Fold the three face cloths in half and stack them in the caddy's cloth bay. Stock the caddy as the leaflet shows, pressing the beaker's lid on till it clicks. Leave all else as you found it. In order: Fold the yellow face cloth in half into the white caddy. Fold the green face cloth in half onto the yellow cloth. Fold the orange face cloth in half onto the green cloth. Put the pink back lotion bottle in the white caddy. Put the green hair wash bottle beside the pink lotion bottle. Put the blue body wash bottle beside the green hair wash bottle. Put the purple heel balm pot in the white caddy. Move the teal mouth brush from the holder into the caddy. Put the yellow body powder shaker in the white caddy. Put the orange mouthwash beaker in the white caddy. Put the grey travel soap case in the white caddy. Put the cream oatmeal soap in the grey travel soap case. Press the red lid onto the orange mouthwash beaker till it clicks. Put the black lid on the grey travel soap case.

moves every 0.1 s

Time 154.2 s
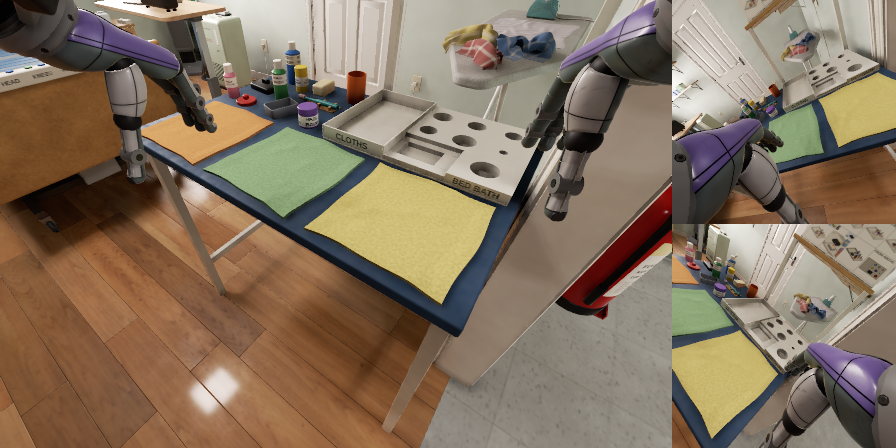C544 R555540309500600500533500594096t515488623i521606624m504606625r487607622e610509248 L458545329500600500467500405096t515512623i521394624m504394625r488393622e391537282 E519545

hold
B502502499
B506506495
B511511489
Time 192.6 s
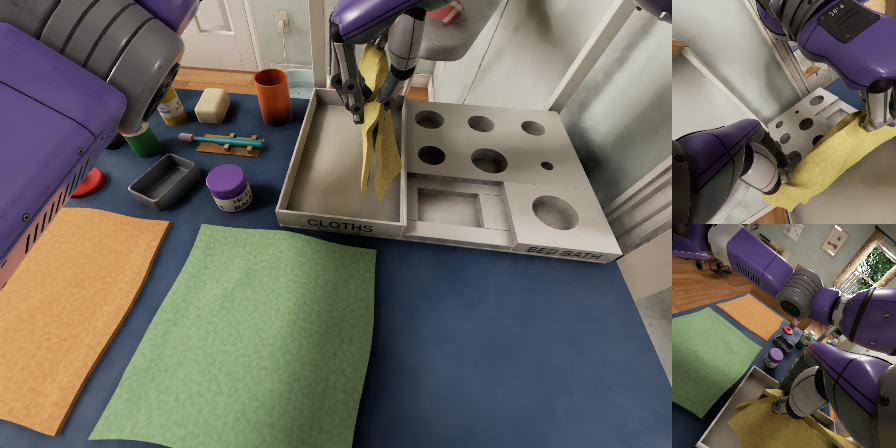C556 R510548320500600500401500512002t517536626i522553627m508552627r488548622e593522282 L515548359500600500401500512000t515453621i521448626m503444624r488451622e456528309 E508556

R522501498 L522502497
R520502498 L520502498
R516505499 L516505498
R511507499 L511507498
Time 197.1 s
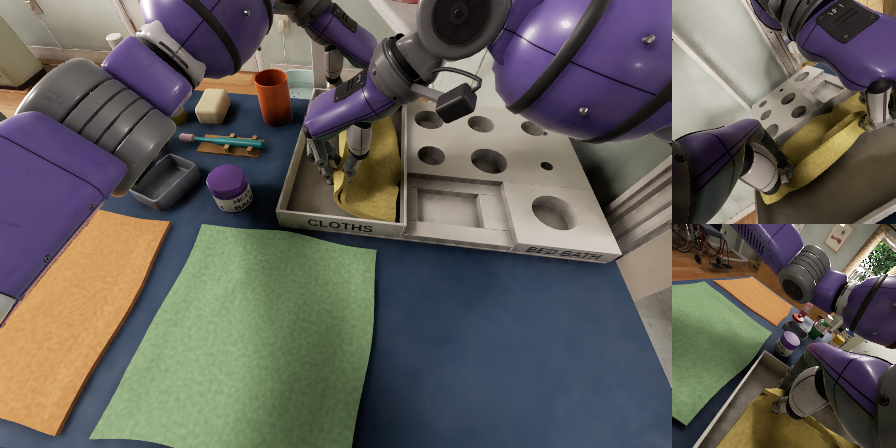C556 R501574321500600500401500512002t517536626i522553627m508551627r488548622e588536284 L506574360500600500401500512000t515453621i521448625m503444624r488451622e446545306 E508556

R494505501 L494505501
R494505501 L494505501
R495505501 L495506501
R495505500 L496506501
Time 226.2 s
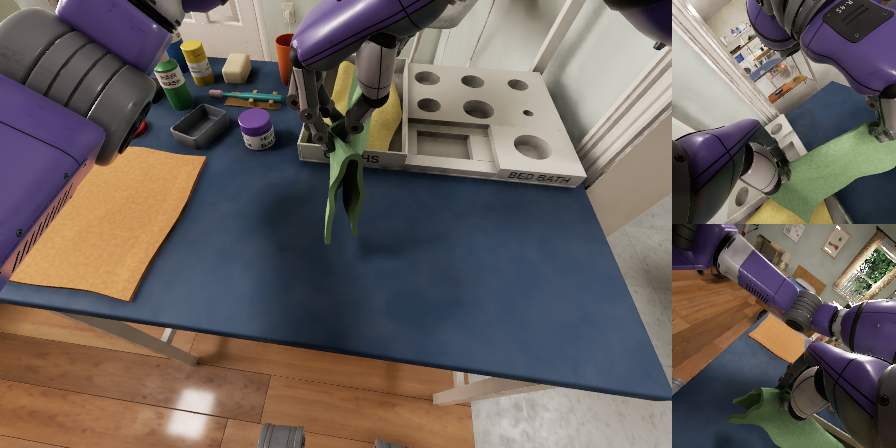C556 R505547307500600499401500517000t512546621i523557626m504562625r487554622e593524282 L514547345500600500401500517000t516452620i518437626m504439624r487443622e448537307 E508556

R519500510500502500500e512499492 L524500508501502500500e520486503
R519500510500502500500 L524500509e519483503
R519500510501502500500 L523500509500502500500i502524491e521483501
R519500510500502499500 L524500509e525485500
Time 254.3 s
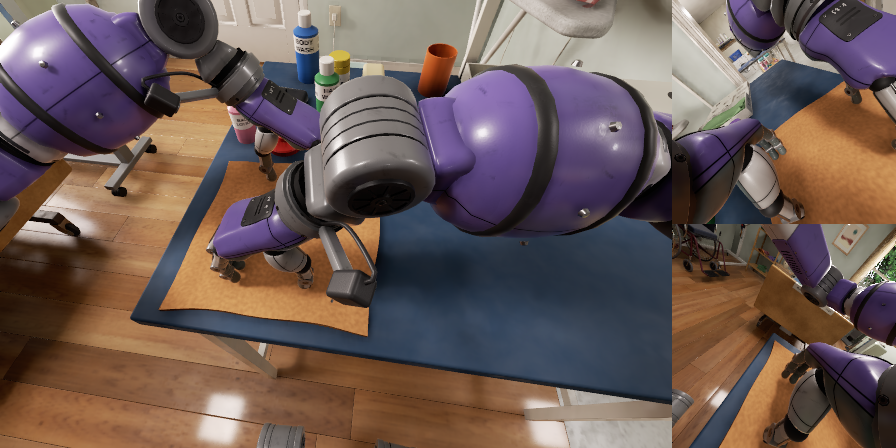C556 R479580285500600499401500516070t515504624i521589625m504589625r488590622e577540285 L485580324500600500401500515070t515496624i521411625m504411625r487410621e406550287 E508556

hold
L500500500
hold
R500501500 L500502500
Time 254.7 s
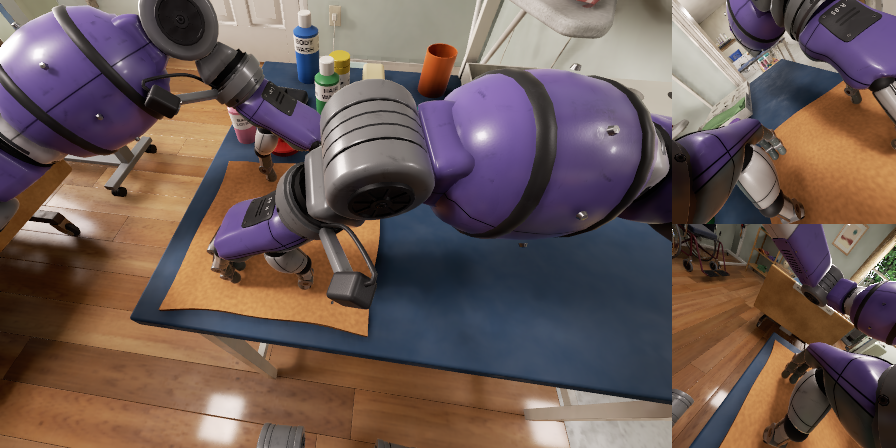C556 R479580284500600500401500516070t515504624i521589625m504589625r488590622e577540285 L485580324500600500401500515070t515496624i521411625m504411625r487410621e406551287 E508556

R500502500 L500503500
R500503500 L500504500
R500503500 L500503500
R500503500 L500503500
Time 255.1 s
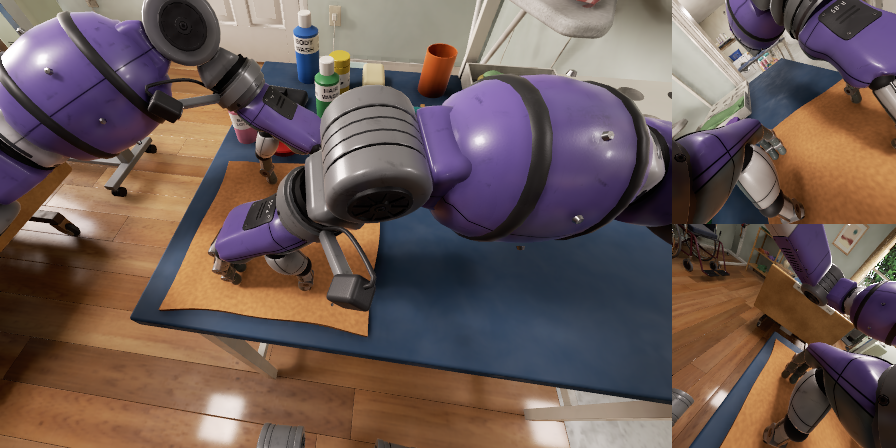C556 R479581284500600499401500516070t515504624i521589625m504589625r488590622e577541285 L485581324500600500401500515070t515496624i521411625m504411625r487410621e406551287 E508556

R500503500 L500503500
R500503500 L500504500
R500503500 L500504500
R500503500 L500504500
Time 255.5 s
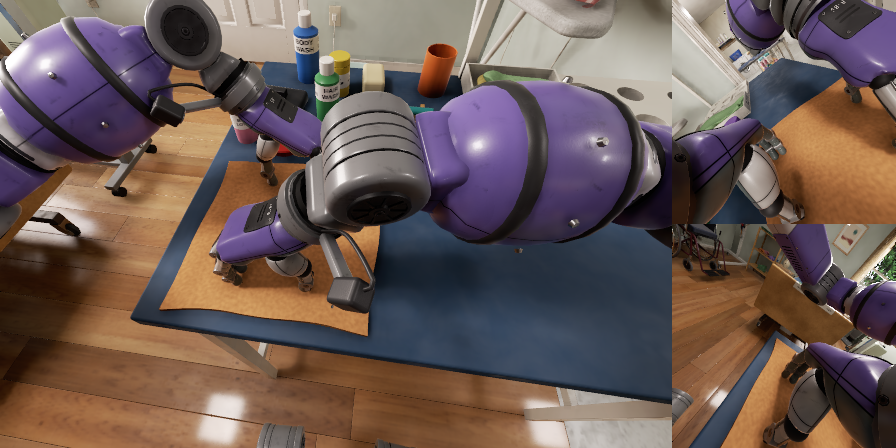C556 R479582285500600500401500516070t515504624i521589625m504589625r488590622e577542285 L485582324500600500401500515070t515496624i521412625m504411625r487410621e406552286 E508556

R500503500
hold
Li500499500
Rt499501501 Li500499501
hold
Rm500501501 Lt500499501
Ri499500501 Li500498500
Rt500501500i500496501m500497501r500498500 Lt500496500i500500499m500503500r500503500
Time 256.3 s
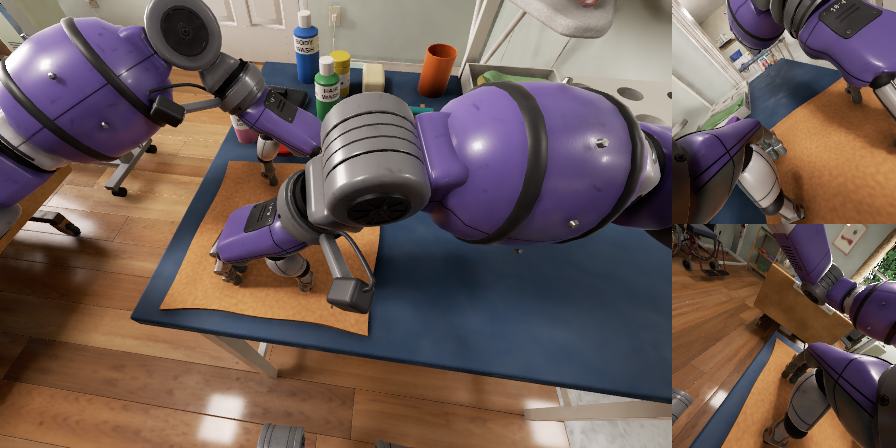C556 R479582285500600500401500516069t515504625i521589626m504589625r488590622e577542285 L485582324501600500401501515069t515496625i521412626m504411625r487410621e406552287 E508556

Rt500503500i500495500m500495500r500495500 Li500502500m500505501r500506500
Ri500498500 Li500504500
Ri500497500m500495500r500495500 Lt500495500i500505500m500505500r500505500
Ri500496500r500495500 Lt500494500i500504500r500505500
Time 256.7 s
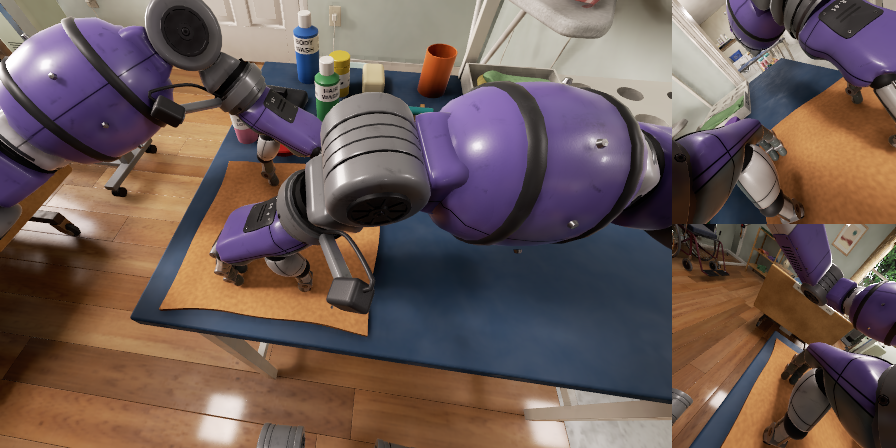C556 R479582285499600500401500516068t515504625i521587626m504588626r488584622e577542285 L485582324501600500401501515067t515495624i521414625m504412626r487417621e406552287 E508556

Rr500495500 Lt500494500i500504500m500505500r500505500
Rt500499500m501500500r500495500 Li500505500r500505500
Ri500496500r500495500 Lt500494500m500505500r500505500
Ri500496500r500495500 Lt500494500m500501500r500505500
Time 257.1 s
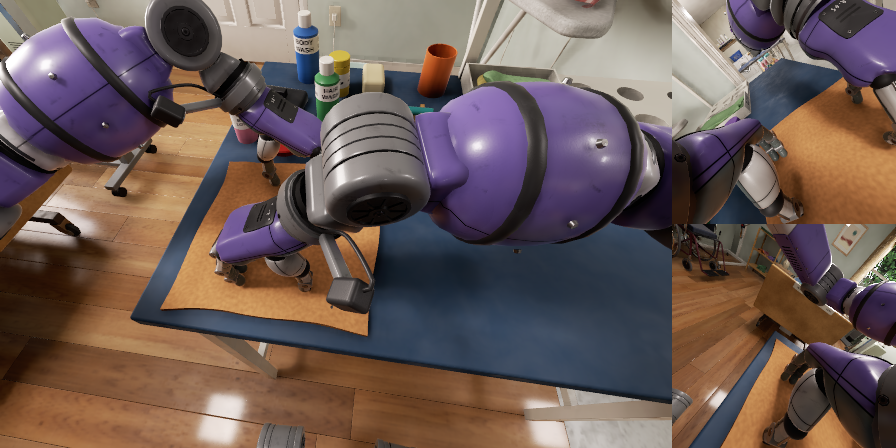C556 R479582285499600500401499516067t515504625i521584626m504588625r488577622e577542285 L485582324501600500401501515063t515493624i521417625m504413626r487424621e406552286 E508556

Ri500496500r500495500 Lt500494500i500505500r500505500
Ri500496500r500495500 Lt500494500r500505500
Ri500496500r500495500 Lt500494500m500501500r500505500
Ri500495500r500495500 Lt500494500i500505500r500505500
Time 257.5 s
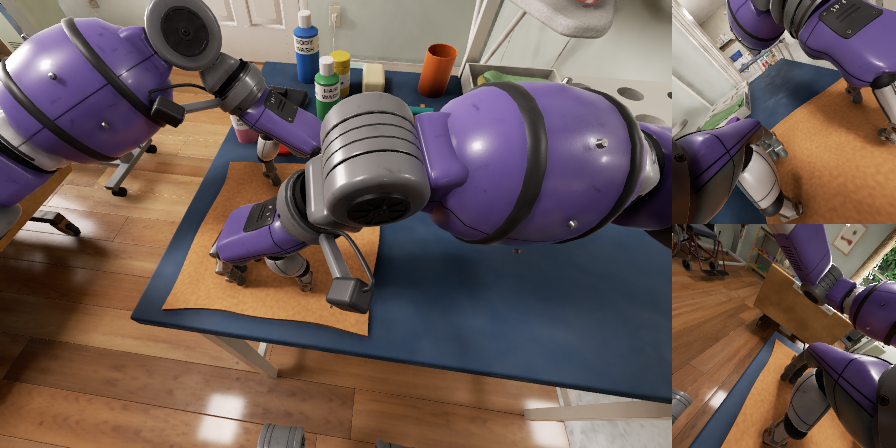C556 R479582285500600500401500516067t515504625i521583626m504588625r488571622e577542285 L485582324501600500401501515062t515491624i521418626m504412625r487430621e406552286 E508556

R501504500r500495500 Lt500494500r500505500
Rr500494500 Lt500494500r500505500
R501503500r500494500 Lt500494500i500505500r500505500
Rr500494500 Lt500499500r500505500
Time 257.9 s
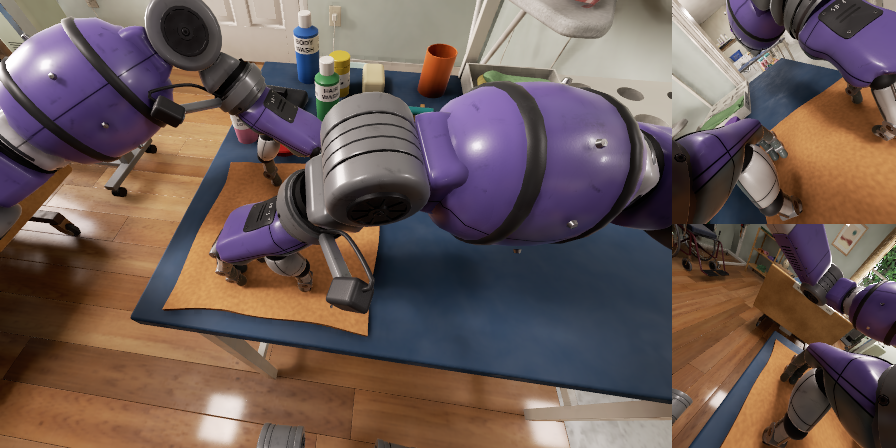C556 R479582285499600500401500516067t516503625i521582626m504588625r488564622e577542285 L485582324501600500401501515060t515490624i521418626m504412625r487436621e406552286 E508556

Ri500500499r500498500 Lr500505500
Rt500513500i500493499m500496500r500517500 Lr500505500
Rt501527498i499485498m500492499 Lr500505500
Rt502538494i499479497m500488498 Lt500497500i500501500r500496501
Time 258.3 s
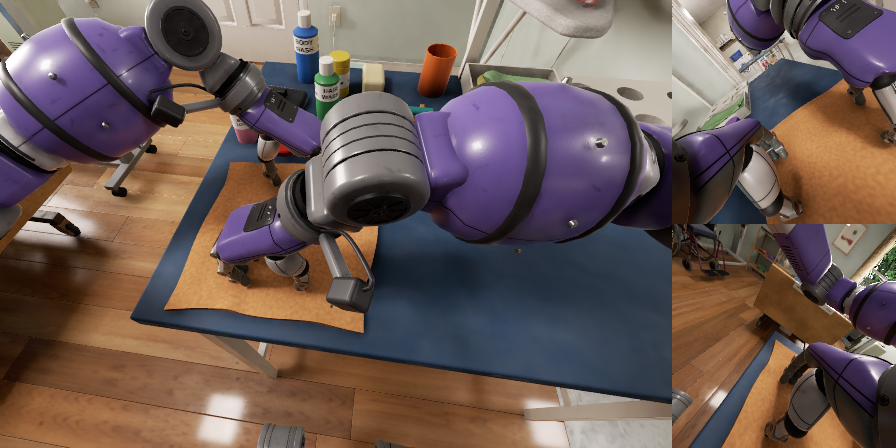C556 R479582285500600500401500516049t515514625i521573624m504585625r488578622e577542285 L485582324501600500401501515060t515491624i521419626m504413625r487442622e406552287 E508556

Rt502537492i499480496m500485498r500500499 Lt501483499i500508499m500504500r500479500
Rt503531490i500482496m500483498r500491500 Lt502470495i500515497m500508499
Rt502518493i500485496m500485498r500486500 Lt503461491i499522496m500512498r500487499
Rt501513495i500486497m500487499r500487500 L499504500t503468490i499520496m500514498r500501500
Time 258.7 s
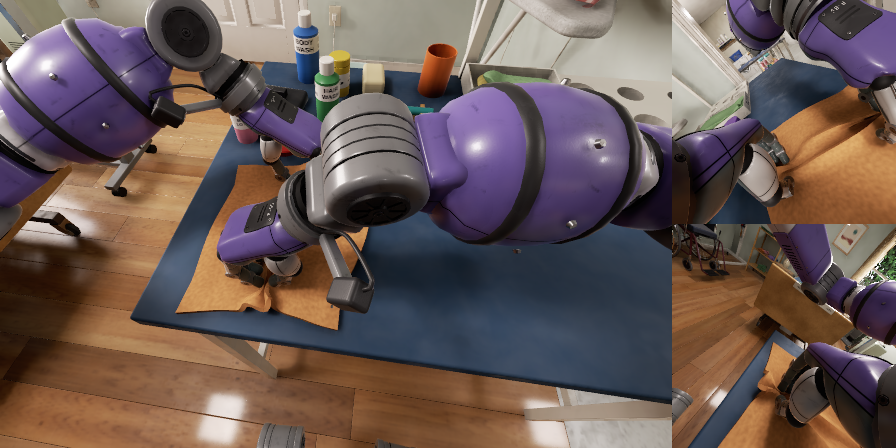C556 R479582285500600500401500516006t517541619i521560622m504565622r488568622e577542285 L485583324501600500401501515017t517459619i520434623m504421624r487422621e406552286 E508556

R500502499t501514494i500485496m500491499r500490500 Lt502480493i500516496m500514498r500508500
R500503499t501516493i499484495m500493499r500493500 Lt501489496i500514496m500512499r500510500
Rt502518492i499482494m500494499r500494500 L498503501t501488496i500515496m500510499r500508500
Rt502519492m500494499r500495500 Lt501488495i499516496m500507500r500506500
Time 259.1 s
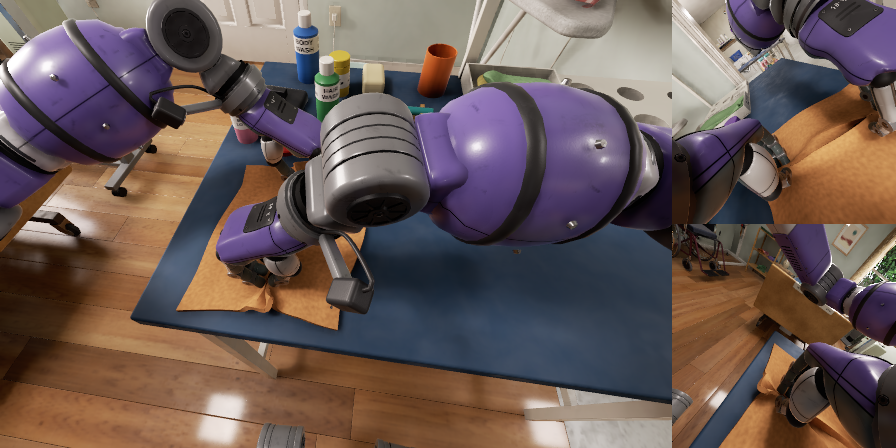C556 R479582285499600500401499516002t516541620i520557624m504558623r488559622e577542285 L485583324501600500401501515004t518454618i521436624m504434623r487432622e406552286 E508556

Rt502520491i500481493m500494499r500496500 L499504500t501486494i499518495m500506499r500506500
R501504500t502521490i500480492m500494498r500496500 L499504500t501485493i499519494m500505499r500505500
R501503500t502522489i499480492m500493498r500496500 Lt501483493i500520494m500505499r500505500
Rt501523489i496480492 Lt501483492i500520493m500505499
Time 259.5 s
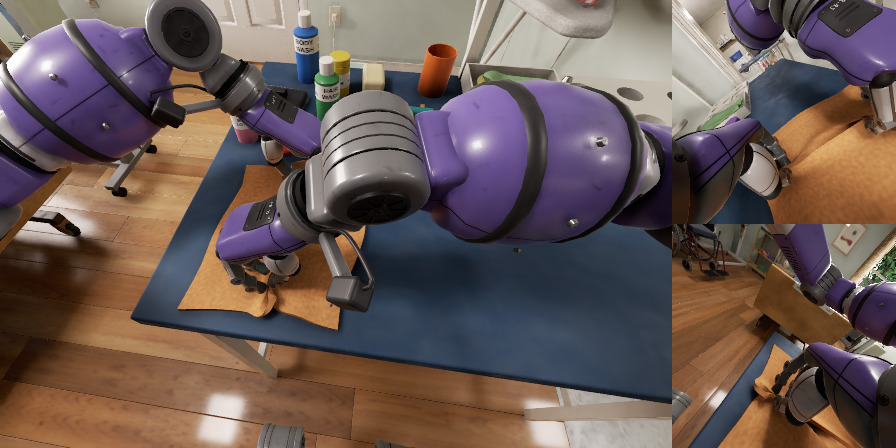C556 R479582285499600500401499516000t518540621i527554624m504556623r487554622e577542285 L485582324501600500401501515002t518454620i521437625m504437623r487439622e406552287 E508556

Rt501525488i492483493m501493498r500497499 L498504501t501482492i500521493m500506499r500503500
Ri495481492r500497499 Lt501481490i499522492m500506498r500503500
Rt505524489i501479492m501493498 L499504500
R502504501t506525488i501479491r500497500 L499504500t501480490i498523492m501506498r500502500
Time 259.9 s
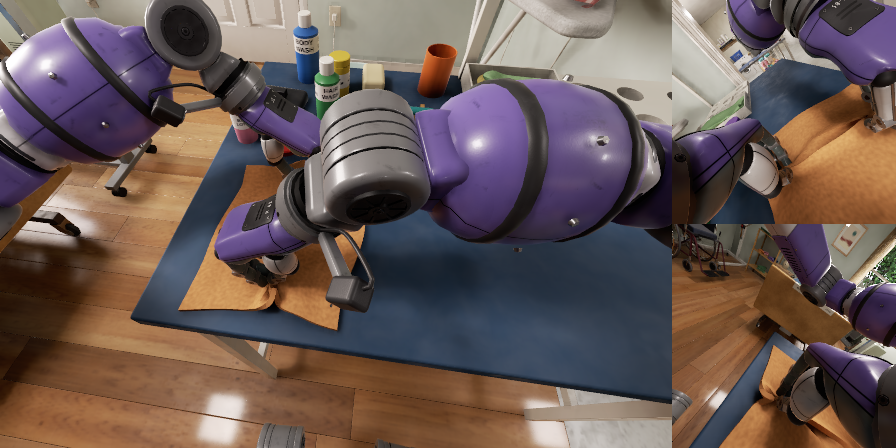C556 R478581285499600500401499515000t514542621i519554625m504555624r487551622e577542285 L485582324501600500401501515001t518455620i522438625m504439623r487442622e406552287 E508556

R502504500i500478490m500492497
Rt505524488i499478490m500491496r500497500 Lt501479489i498523491r500502500
R501503500 L498504500t501478489i498524491m500506498
Rt504524488i497478490
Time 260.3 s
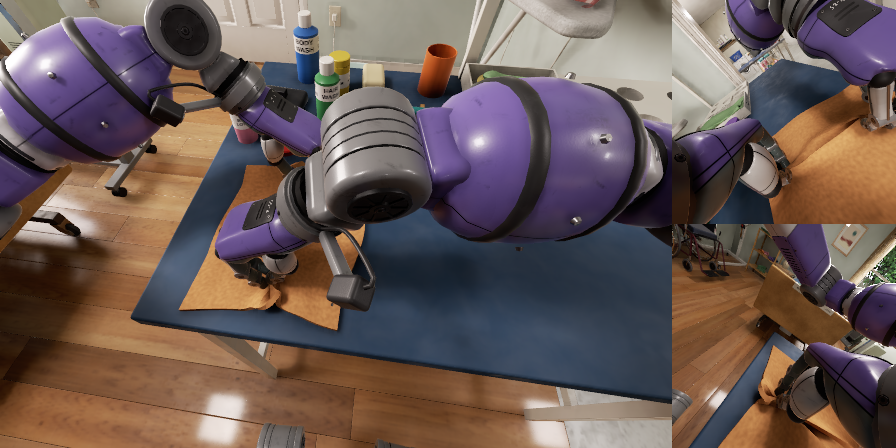C556 R479581285499600500401499515000t515544621i522553626m504553624r487549622e577541285 L485582324501600500401501516001t516455621i517438626m504440624r487444622e406552287 E508556

Ri497477490m501491497r500498500 Lm500506498
Rt504525487 L499504502t504477488i504524490m501507497r501501500
Ri497477489m501491496
Rt504523488i497478489m501491496 Lr500502500
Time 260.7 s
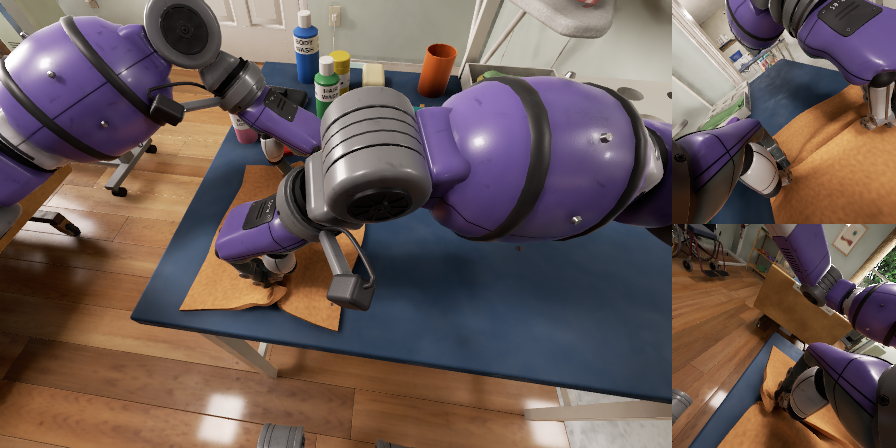C556 R479581285500600500401500515000t514547620i521549625m504552625r487548622e577541285 L485582324501600500401501515001t517455621i519439626m504440624r488444622e406552287 E508556

hold
hold
Ri497480490
Rt506523488m501490495
R500503499 L498503500
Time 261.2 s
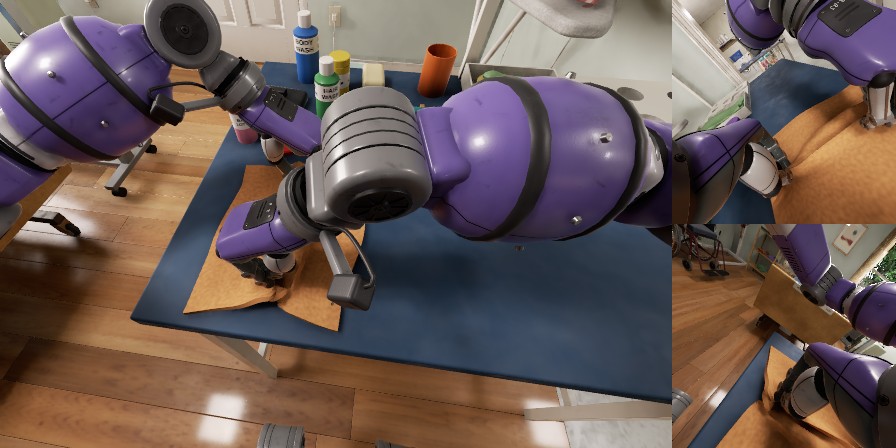C556 R479581285500600500401500516000t512549620i521546624m505551624r487548622e577541285 L485582324501600500401501515001t517455621i519439626m504440624r487446622e406552287 E508556

R500499499m500491496 L498500500500500501500
R501496499i497482490 L499497500i500525490
R501494499t507523487m500490495 L499495500t502476487
R500493500i497482490 L499493500m500507497
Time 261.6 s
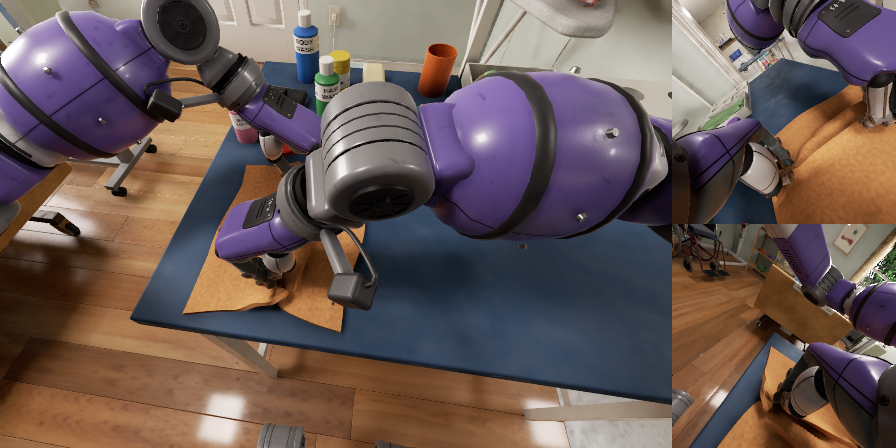C556 R479580284500600500401500516000t512549620i521545624m504551625r487547622e577541285 L485581324500600500401500515000t519456621i527441626m504441624r487446622e406551287 E508556

R500492500 L500492500
R500494500 L500493500t500475487i492521491m500507498r500501500
hold
Lm500507497
